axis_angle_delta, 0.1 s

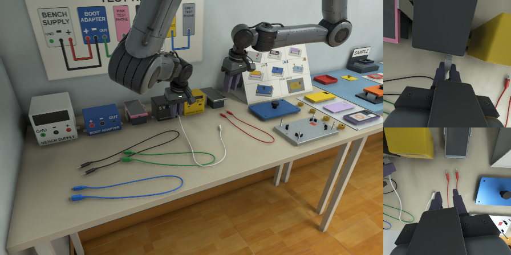R 227 -84 147, 17 -1 -99, -3 -100 0, 29. L 337 106 48, 25 -7 -97, -26 -96 0, 15. Base. Camera -410 654 543, 65 -55 -52, -64 -77 1

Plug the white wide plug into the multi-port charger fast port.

right position: 0.0 0.0 0.0
left position: 0.6 -0.1 0.0; gripper: 0.0
base: 0.0 0.0 0.0
